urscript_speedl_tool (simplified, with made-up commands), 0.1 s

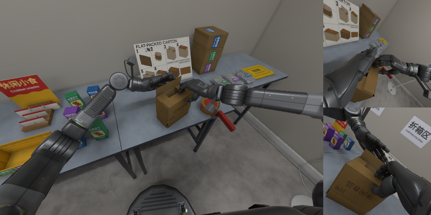R 111 397 424, -34 88 34, -62 -48 62, 32, tips 15 23 124, 21 70 126, 4 71 126, -12 71 122, -28 73 109. L 44 345 402, 86 32 -40, -38 -13 -92, 30, tips 55 -104 74, 27 -142 99, 3 -155 99, -18 -145 97, -39 -123 85. Base. Head -6 46. Camera 1373, 0 75 66, 100 0 0

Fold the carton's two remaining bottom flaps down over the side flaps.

right: speedl(in_tool([0.000, 0.000, 0.000, 0.00, 0.00, 0.00]), a=5)
right: rq_move(168)
right: set_thumb([0.000, 0.000, 0.000])
right: set_index([0.000, 0.000, 0.000])
right: set_middle([0.000, 0.000, 0.000])
right: set_ring([0.000, 0.000, 0.000])
right: set_little([0.000, 0.000, 0.000])
left: speedl(in_tool([-0.056, 0.032, 0.046, 0.10, -0.80, 0.45]), a=5)
left: rq_move(179)
left: set_thumb([0.000, 0.000, 0.000])
left: set_index([0.000, 0.000, 0.000])
left: set_middle([0.005, 0.006, 0.010])
left: set_ring([0.000, 0.000, 0.000])
left: set_little([0.000, 0.000, 0.000])
set_base([0.000, 0.000, 0.00])
set_head([0.00, 0.00])
